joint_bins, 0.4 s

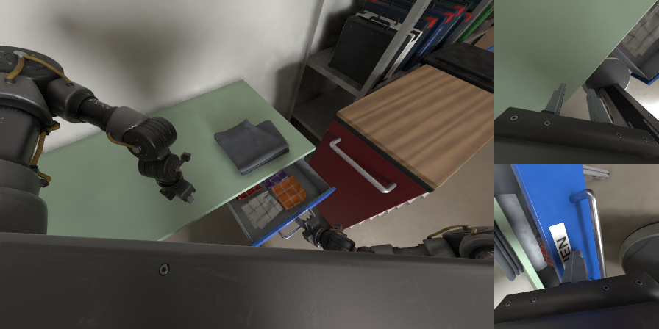R joints 28 49 -114 109 39 -31 -46, 321 -211 740, 57 41 -71, -58 -41 -70, 0. L joints 92 32 -122 137 -67 -21 -19, 336 234 933, 0 0 -100, -49 -87 0, 40. Torso joints 830. Base. Head 3 58. Camera 118 3 1511, 53 3 -85, 5 -100 0

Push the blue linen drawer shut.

138 117 134 121 111 120 141 0 128 128 128 128 128 128 128 93 128 128 128 128 128 128
